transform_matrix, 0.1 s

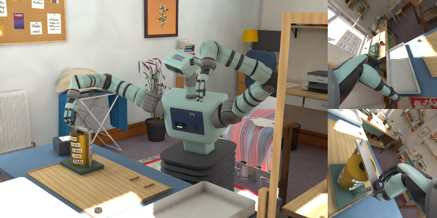R 507 -432 1042, 0 0 -100, 96 27 0, 35, tips 11 15 104, 18 63 106, 4 62 105. L 450 236 1233, 0 0 -100, -96 -27 0, 81, tips 13 10 103, 18 -89 104, 3 -90 105. Base. Camera 1831 925 1557, -82 -52 -24, -53 85 1
right matrix: -0.270 0.963 -0.003 0.507 0.963 0.270 -0.002 -0.432 -0.001 -0.004 -1.000 1.042; gripper: 0.035; thumb: 0.011 0.015 0.104; index: 0.018 0.063 0.106; middle: 0.004 0.062 0.105
left matrix: 0.274 -0.962 -0.004 0.450 -0.962 -0.274 0.004 0.236 -0.005 0.003 -1.000 1.233; gripper: 0.081; thumb: 0.013 0.010 0.103; index: 0.018 -0.089 0.104; middle: 0.003 -0.090 0.105
base: 0.000 0.000 0.000

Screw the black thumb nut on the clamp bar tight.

right matrix: -0.267 0.964 -0.004 0.506 0.964 0.267 -0.002 -0.431 -0.001 -0.004 -1.000 1.042; gripper: 0.029; thumb: 0.013 0.019 0.104; index: 0.018 0.058 0.106; middle: 0.004 0.059 0.105
left matrix: 0.274 -0.962 -0.004 0.449 -0.962 -0.274 0.003 0.236 -0.004 0.003 -1.000 1.233
